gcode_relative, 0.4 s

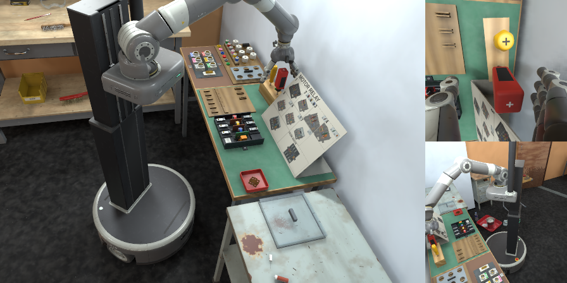R 465 591 184, 9 5 -99, 77 63 11, 152, tips 0 -89 178, 30 89 179, 0 90 178, -30 89 179. Base. Camera 702 -803 1081, -26 65 -72, 89 45 9

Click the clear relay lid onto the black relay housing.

G91 G1 X0.1 Y0.3 Z45.1 A-1.7 B3.0 C-0.1 S136.6
M100 (thumb) 0.0 12.2 -0.2
M100 (index) 0.0 -13.2 -0.1
M100 (middle) 0.0 -12.9 -0.2
M100 (ring) 0.0 -12.5 0.4
